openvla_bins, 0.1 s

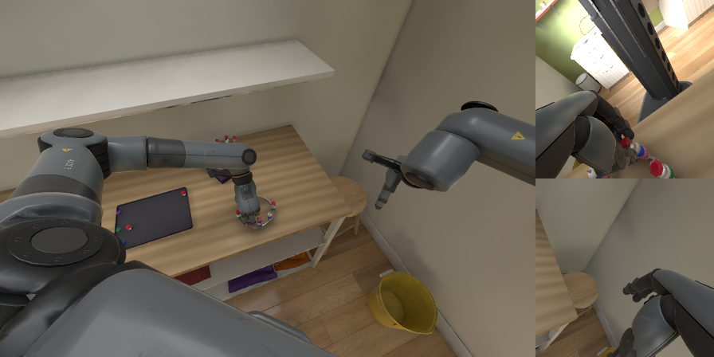R 306 25 526, 0 63 78, 61 -62 50, 96, tips 17 -13 122, 29 106 123, 6 107 125, -18 107 121. L -73 131 711, 0 62 78, -36 -73 58, 9, tips 17 -33 124, 25 -60 125, 6 -56 124, -13 -42 57. Camera 1500, 0 -63 -78

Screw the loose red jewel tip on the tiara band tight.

128 128 128 128 128 128 255 128 128 128 128 128 128 128 128 128 128 128 128 128 127 128 128 122 120 29 128 130 128 128 126 128 128 126 128 128 128 128
